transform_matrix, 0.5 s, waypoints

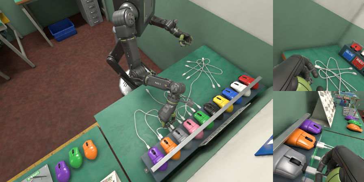R 461 -571 96, 40 -25 -88, -54 -84 -1, 0, tips 17 38 105, 19 54 108, 7 44 66, -10 42 59, -21 40 54. L 401 71 95, 50 -72 -47, -82 -57 0, 10, tips 17 -29 106, 17 -65 108, 6 -43 74, -10 -40 66, -21 -39 59. Base. Camera 404 -806 855, -24 42 -87, 91 41 -5
right matrix: 0.741 -0.538 0.402 0.461 -0.477 -0.843 -0.249 -0.571 0.473 -0.007 -0.881 0.096; gripper: 0.000; thumb: 0.017 0.038 0.105; index: 0.019 0.054 0.108; middle: 0.007 0.044 0.066; ring: -0.010 0.042 0.059; little: -0.021 0.040 0.054
left matrix: 0.271 -0.822 0.501 0.401 -0.389 -0.570 -0.724 0.071 0.881 0.002 -0.474 0.095; gripper: 0.010; thumb: 0.017 -0.029 0.106; index: 0.017 -0.065 0.108; middle: 0.006 -0.043 0.074; ring: -0.010 -0.040 0.066; little: -0.021 -0.039 0.059
base: 0.000 0.000 0.000

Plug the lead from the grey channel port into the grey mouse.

right matrix: 0.742 -0.537 0.401 0.461 -0.476 -0.843 -0.249 -0.571 0.472 -0.006 -0.882 0.096; gripper: 0.011; thumb: 0.017 0.029 0.106; index: 0.017 0.065 0.107; middle: 0.006 0.043 0.074; ring: -0.010 0.041 0.065; little: -0.020 0.039 0.058
left matrix: 0.271 -0.822 0.502 0.401 -0.388 -0.570 -0.725 0.071 0.881 0.002 -0.473 0.095; middle: 0.006 -0.044 0.074
